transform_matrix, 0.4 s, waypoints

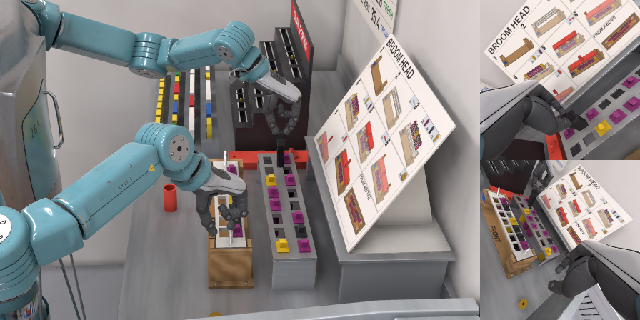R 490 -263 203, 0 0 -100, 90 43 0, 9, tips 15 30 124, 16 64 125, 6 44 74. L 630 90 196, 1 0 -100, -100 0 -1, 1, tips 15 -35 124, 17 -57 125, 7 -43 68. Base. Camera 461 -1185 899, 5 85 -52, 100 -5 2
right matrix: -0.432 0.902 0.004 0.490 0.902 0.432 -0.001 -0.263 -0.003 0.003 -1.000 0.203; gripper: 0.009; thumb: 0.015 0.030 0.124; index: 0.016 0.064 0.125; middle: 0.006 0.044 0.074
left matrix: 0.004 -1.000 0.007 0.630 -1.000 -0.004 -0.001 0.090 0.001 -0.007 -1.000 0.196; gripper: 0.001; thumb: 0.015 -0.035 0.124; index: 0.017 -0.057 0.125; middle: 0.007 -0.043 0.068
base: 0.000 0.000 0.000

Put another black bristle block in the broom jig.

right thumb: 0.015 0.029 0.124; index: 0.015 0.064 0.125; middle: 0.006 0.043 0.074
left matrix: 0.025 -1.000 -0.002 0.558 -1.000 -0.025 -0.004 0.045 0.004 0.002 -1.000 0.205; gripper: 0.000; thumb: 0.015 -0.042 0.122; index: 0.017 -0.049 0.123; middle: 0.007 -0.043 0.064
